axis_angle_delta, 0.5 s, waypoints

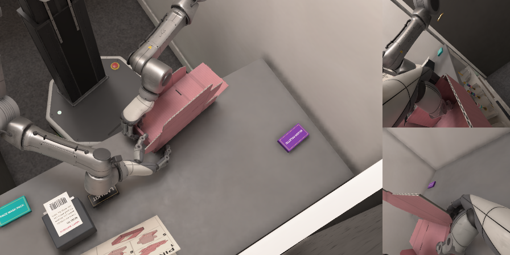R 591 -140 930, -39 89 -23, 87 27 -42, 64, tips 12 11 134, 25 91 135, 6 91 135, -11 92 131. L 491 -141 879, 24 -15 -96, 12 98 -12, 10, tips 17 -38 133, 25 -64 134, 7 -64 134, -11 -64 130. Base. Camera 951 -451 2170, -23 32 -92, 74 68 5

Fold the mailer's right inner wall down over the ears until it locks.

right position: -0.4 -0.5 0.0; rotation: 0.01 0.02 -1.00 7.5; gripper: 6.4; thumb: 0.0 0.0 0.0; index: 0.0 0.0 0.1; middle: 0.0 0.0 0.0; ring: 0.0 0.0 0.0
left position: -0.4 0.8 0.0; rotation: -0.01 0.02 -1.00 7.5; gripper: 0.0; thumb: 0.3 -3.3 -1.5; index: -0.3 1.8 -0.7; middle: -0.1 0.8 -0.4; ring: 0.0 0.2 -0.1
base: 0.0 0.0 0.0
